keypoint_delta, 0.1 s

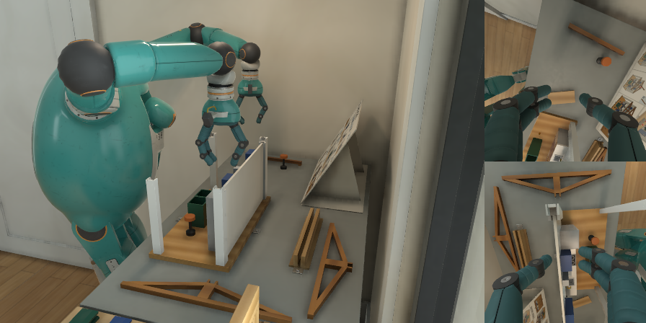R -51 341 922, 0 100 0, -95 0 31, 40, tips 0 -29 145, 12 28 146, -12 28 146. L 25 386 1457, 0 100 0, 100 0 -4, 42, tips 0 30 146, 12 -29 146, -12 -29 146. Base. Camera 584, 0 35 94, 100 1 0

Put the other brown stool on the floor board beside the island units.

R500500500504500499496500501t500500500i500501500m500500500 L522511507495500482511500519t500500500i500500500m500500500
